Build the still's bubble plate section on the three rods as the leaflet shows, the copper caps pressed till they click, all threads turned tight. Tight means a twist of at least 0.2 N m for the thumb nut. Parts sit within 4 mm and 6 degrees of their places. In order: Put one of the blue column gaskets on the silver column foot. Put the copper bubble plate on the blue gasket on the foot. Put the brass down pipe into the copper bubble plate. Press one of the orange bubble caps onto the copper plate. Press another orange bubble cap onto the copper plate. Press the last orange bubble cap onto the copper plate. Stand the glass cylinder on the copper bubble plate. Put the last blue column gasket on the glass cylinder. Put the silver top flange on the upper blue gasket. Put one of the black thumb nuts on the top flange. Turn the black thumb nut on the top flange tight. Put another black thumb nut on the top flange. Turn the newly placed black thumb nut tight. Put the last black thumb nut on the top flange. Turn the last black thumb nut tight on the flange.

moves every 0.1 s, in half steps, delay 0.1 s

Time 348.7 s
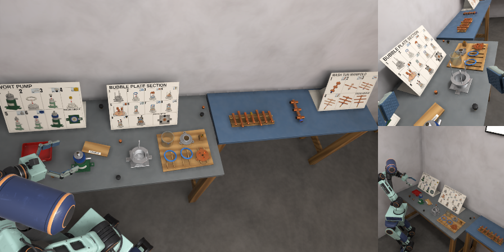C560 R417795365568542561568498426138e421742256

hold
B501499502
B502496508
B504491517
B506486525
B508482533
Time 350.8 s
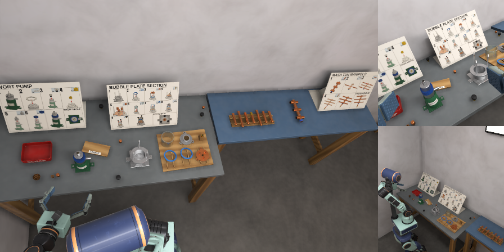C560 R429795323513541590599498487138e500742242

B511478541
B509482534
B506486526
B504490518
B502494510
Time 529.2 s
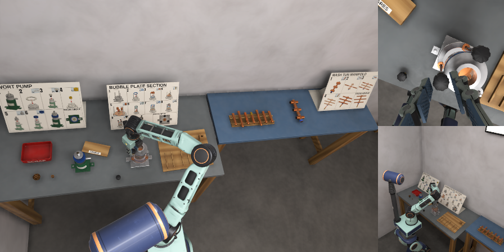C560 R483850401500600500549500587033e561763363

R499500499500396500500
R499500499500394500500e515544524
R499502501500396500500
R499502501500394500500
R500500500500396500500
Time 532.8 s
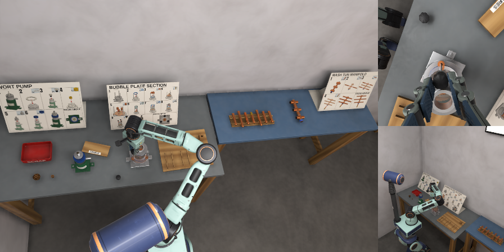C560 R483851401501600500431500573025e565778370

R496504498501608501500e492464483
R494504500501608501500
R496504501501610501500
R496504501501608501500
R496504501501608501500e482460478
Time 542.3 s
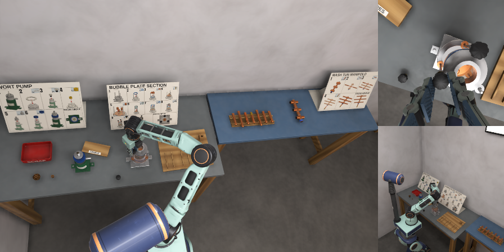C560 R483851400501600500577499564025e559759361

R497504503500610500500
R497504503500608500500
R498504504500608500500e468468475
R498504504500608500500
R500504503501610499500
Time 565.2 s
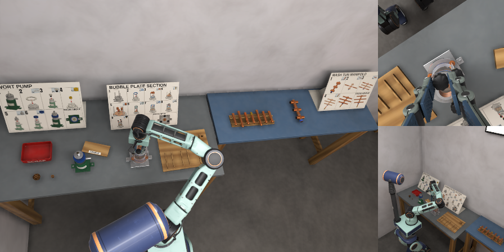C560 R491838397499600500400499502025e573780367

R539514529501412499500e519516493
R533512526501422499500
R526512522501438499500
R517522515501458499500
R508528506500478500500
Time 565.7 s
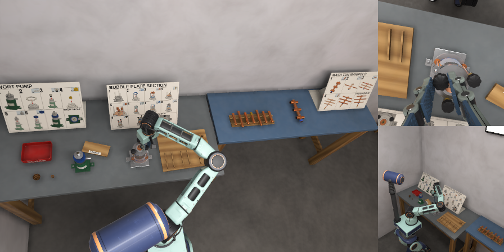C560 R500842404500600500422499437025e579789367

R504520502500492500500
hold
hold
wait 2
R501500501
R503504500
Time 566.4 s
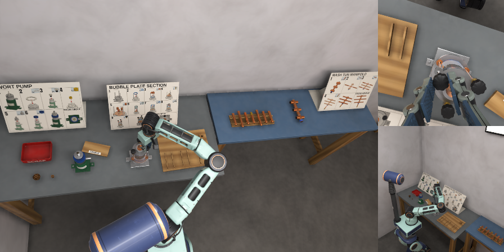C560 R501846404500600500426500432025e580791367

R506508500
R503510500
R501510501
R500508500
R500508500
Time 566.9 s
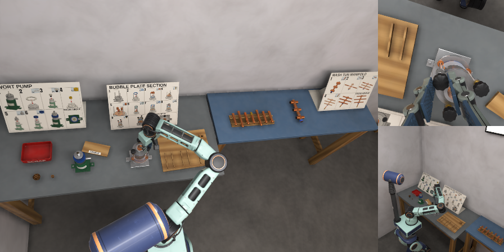C560 R502848404500600500426500432025e581792367

R500510500
R500510500
R500510500
R500510500
R500510500
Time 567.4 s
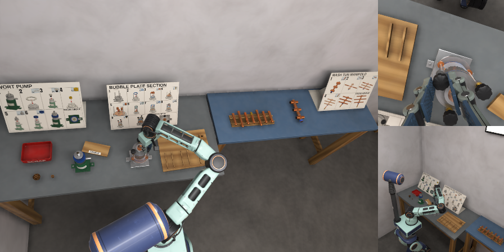C560 R502850404500600500426500432025e581793367

R500500500
hold
hold
hold
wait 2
R499502501500514500500
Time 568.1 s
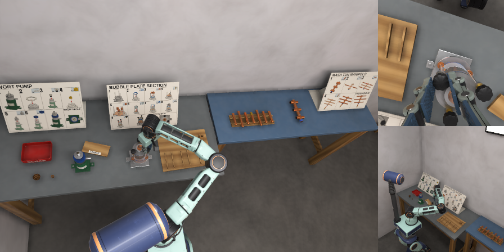C560 R502851404500600500426500432025e581794367

R499502501500534500500
R499502501500566500500
R499502501500594500500e499472490
R499502501500606500500
R499502501500608500500e496470490
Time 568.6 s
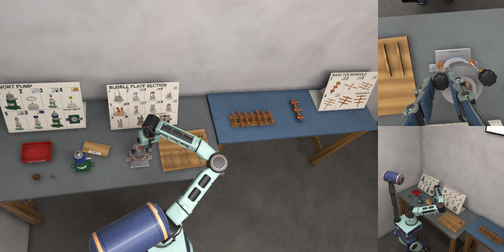C560 R502851404500600500404500473025e581789365

R499504501500608500500
R499504501500608500500
R499504501500610500500e489460486
R499504501500608500500
R499504501499608499500
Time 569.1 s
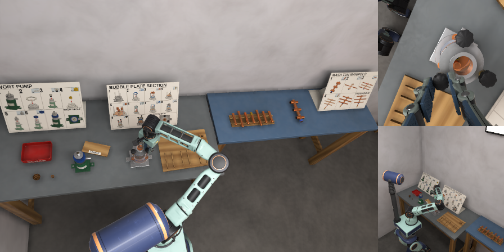C560 R502851404500600500427500568025e580779361

R499504501499608499500e485460487
R499504501499608499500
R499504501499608499500
R499504501497608500500e478460482
R499504501499608501500
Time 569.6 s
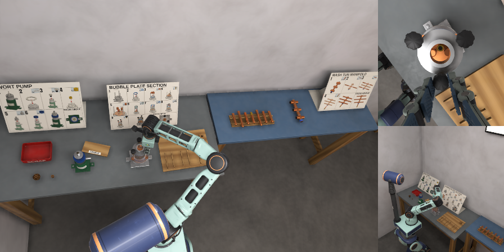C560 R502851404500600501521499598025e575767356

R499504501499608501500
R499504501497610500500e471460484
R499504501497608500500
R499504501500608500500
R500504500500608500500e465462481
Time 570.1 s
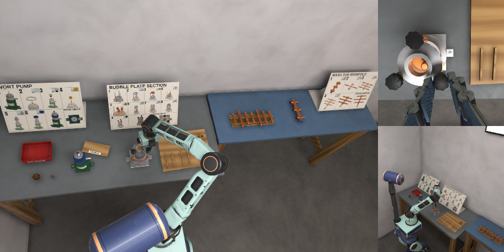C560 R502851404500600500594500533025e567755351

R501504501500608500500
R501504501500608500500
R501504501500610500500
R501504501500610500500
R501504501500606500500e461476485
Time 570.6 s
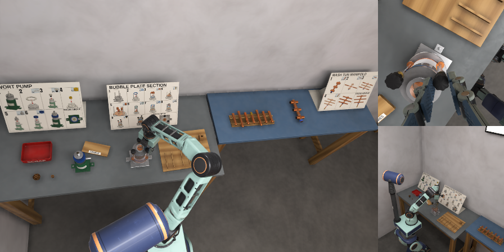C560 R502851404500600500576500436025e556745345

R501504501499608499500
R501504501499610499500
R501504501499608499500
R501504501499600499500e469488491
R501504501499562499500
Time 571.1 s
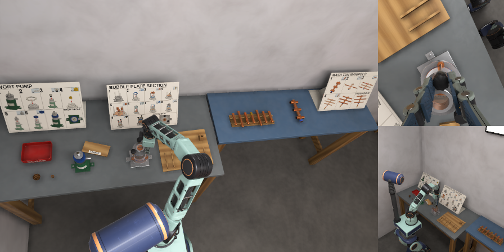C560 R502851404499600500485500401025e545738340

R501504501499524499500
hold
hold
R500500500500500500500
hold
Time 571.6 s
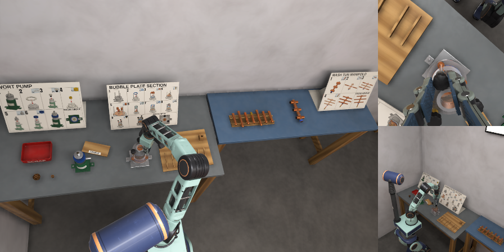C560 R502851404500600501457500410025e543737339

hold
hold
R500500500500500500510
R500500500500500500508
hold
hold
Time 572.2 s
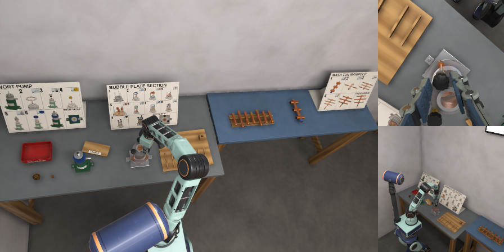C560 R502851404500600501457500410033e543737339

R500500500500498500500
R501502501499486499500
R501502501499470499500
R500502500500442500500
R501500499500414500500
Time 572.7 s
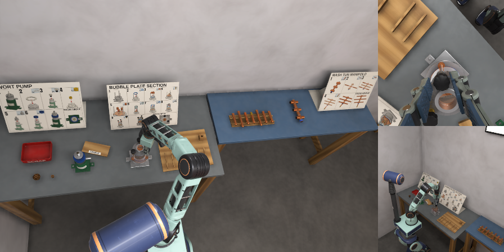C560 R502851405500600500473500404033e544738340

R501500499500398500500
R499502501499396501500e545524518
R500502500499394501500
R500500500500394500500
R499500499501396501500
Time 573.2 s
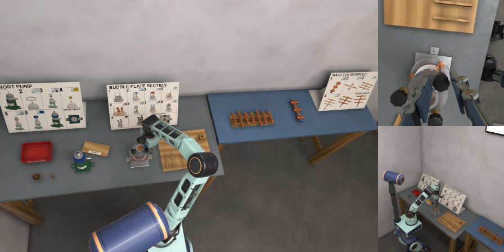C560 R502851405500600500563500423033e553743344

R500500500500396500500e545534521
R501500501500396500500
R499500501500396500500
R499500499500396500500
R500500500499394501500
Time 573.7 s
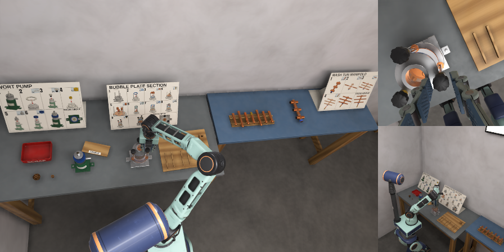C560 R502851404501600500599499511033e564752349

R500502500499394501500
R500502500500396500500e535546522
R500500500501396501500
R500500500500394500500
R500500500500396500500
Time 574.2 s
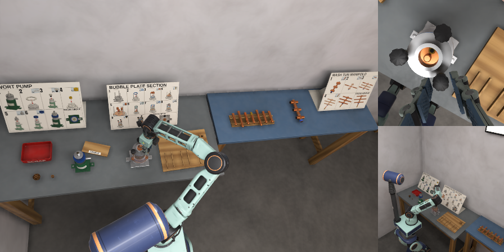C560 R502851404500600500545500589033e573763355

R497500500500394500500e519546520
R500500500500394500500
R500502500500396500500
R500500500500396500500
R500500500500396500500e511542517
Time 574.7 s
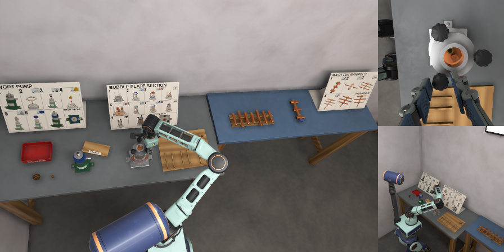C560 R502851404500600500449500586033e578775360

R499500501500396500500
R499502501500394500500
R499500499500394500500e504538516
R500500500500394500500
R500502500500396500500
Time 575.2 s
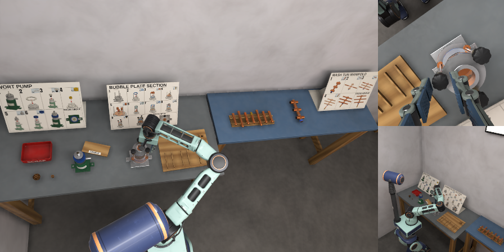C560 R502851404500600500400500504033e581786364

R500500500501398499500e501534513
R500500500501416499500
R500500500500438500500
R500500500500468500500
R500500500500488500500
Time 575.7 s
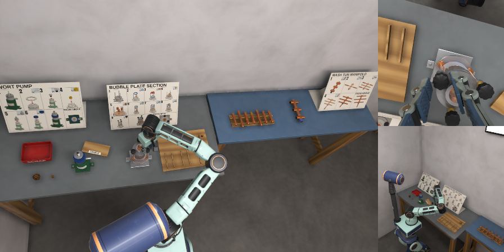C560 R502851404500600500425500433033e581793366

hold
hold
R500500500500502500483
hold
hold
